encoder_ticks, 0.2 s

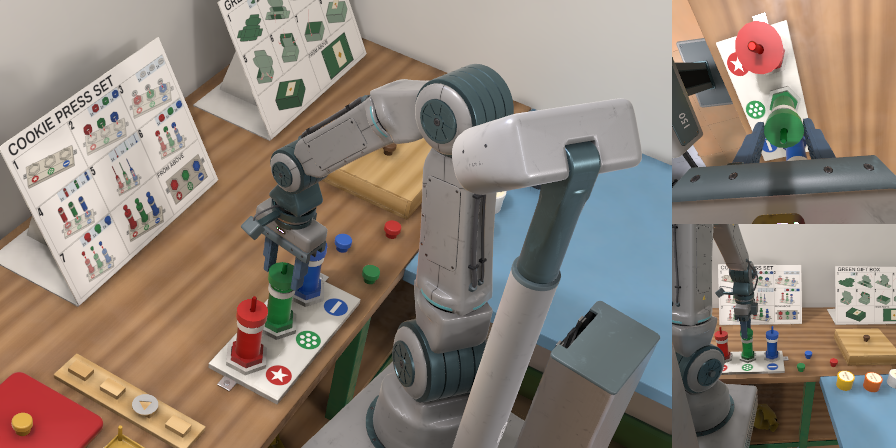R joints 31 6 22 135 -4 39 -94, 383 -55 134, 1 0 -100, 100 -3 1, 48. Torso joints 531. Base. Camera -344 1019 1367, 39 -65 -65, -78 -61 13
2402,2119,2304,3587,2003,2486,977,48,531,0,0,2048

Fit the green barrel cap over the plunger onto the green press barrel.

2401,2122,2303,3589,2001,2481,980,42,531,0,0,2048
